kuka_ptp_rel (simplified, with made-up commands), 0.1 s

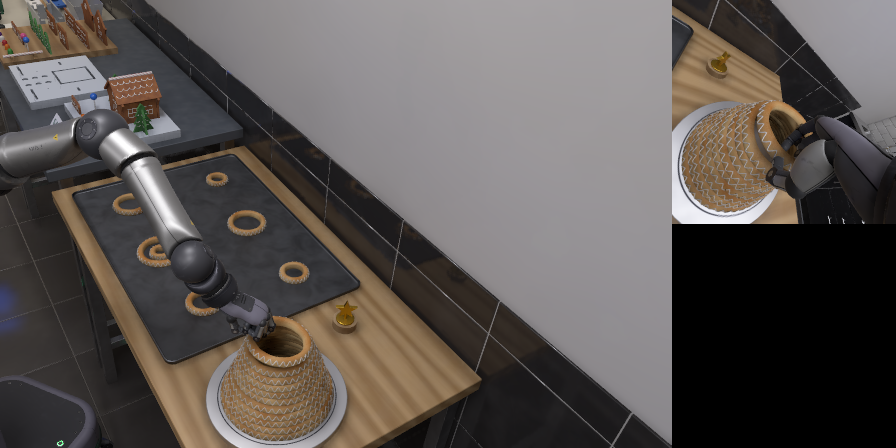R joints 150 57 -100 72 -97 42 110, 51 -745 170, 0 0 -100, 26 -96 0, 4, tips 15 27 91, 15 50 92, 6 38 53, -8 35 47. Torso joints 772. Base. Camera -652 -1095 1022, 77 23 -60, 35 -93 9

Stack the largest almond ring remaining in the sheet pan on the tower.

PTP_REL {A1 -0.72, A2 0.17, A3 0.17, A4 0.00, A5 0.68, A6 0.29, A7 -0.20}
GRIP(0.0)
